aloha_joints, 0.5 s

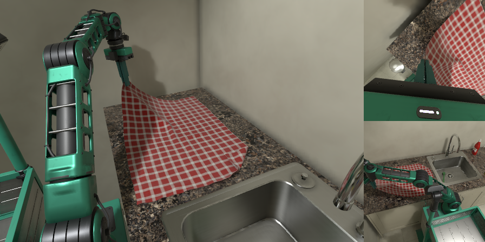R joints -80 39 -11 49 34 94 -2, 506 598 1081, 6 -4 -100, 64 -77 7, 3. Camera 396 -430 1444, 30 81 -51, 92 -38 -5
[-1.394, 0.688, -0.190, 0.848, 0.589, 1.642, -0.040, 0.02]

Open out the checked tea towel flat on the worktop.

[-1.300, 0.684, 0.085, 0.994, 0.638, 1.441, -0.083, 0.05]
